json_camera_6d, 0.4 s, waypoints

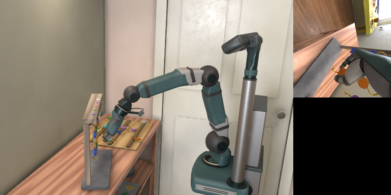R -181 181 1488, -43 56 70, -34 62 -71, 14, tips 15 26 124, 15 66 125, 7 43 68. Base. Camera 798, 3 -95 -30
{"arm": {"position": [-0.181, 0.181, 1.488], "rotation": [0.832, 0.550, 0.073, -0.345, 0.616, -0.709], "gripper": 0.014, "thumb": [0.015, 0.026, 0.124], "index": [0.015, 0.066, 0.125], "middle": [0.007, 0.043, 0.068]}, "base": [0.000, 0.000, 0.000]}

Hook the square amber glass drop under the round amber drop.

{"arm": {"position": [-0.200, 0.186, 1.492], "rotation": [0.819, 0.553, 0.155, -0.302, 0.643, -0.704], "gripper": 0.000, "thumb": [0.014, 0.030, 0.123], "index": [0.015, 0.062, 0.124], "middle": [0.007, 0.043, 0.069]}, "base": [0.000, 0.000, 0.000]}
